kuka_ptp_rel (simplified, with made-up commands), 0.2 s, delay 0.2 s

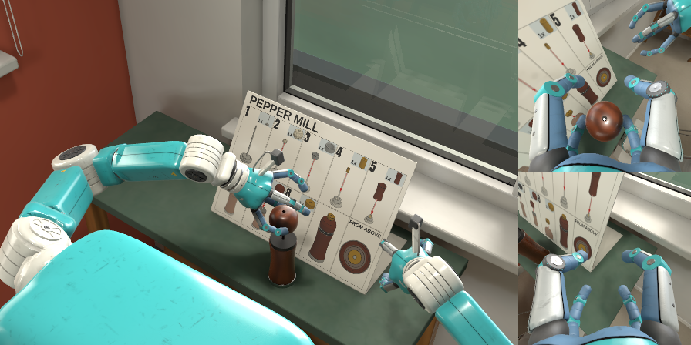R joints 45 62 -38 129 -128 62 -8, 488 -182 162, 63 43 -64, 3 -84 -54, 66, tips 0 -40 123, 40 0 123, 0 39 123, -39 0 123. L joints 59 45 -42 124 -120 65 -19, 458 41 209, 45 -66 -61, -35 -75 56, 77, tips 0 45 123, 44 0 123, 0 -46 123, -45 0 123. Torso joints 435. Camera -353 -406 1121, 63 41 -66, 54 -84 0

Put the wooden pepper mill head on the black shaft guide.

R: GRIP(65.9)
L: PTP_REL {A1 -0.59, A2 -0.12, A3 -0.32, A4 0.00, A5 -0.64, A6 -0.37, A7 -0.15}
L: GRIP(61.9)
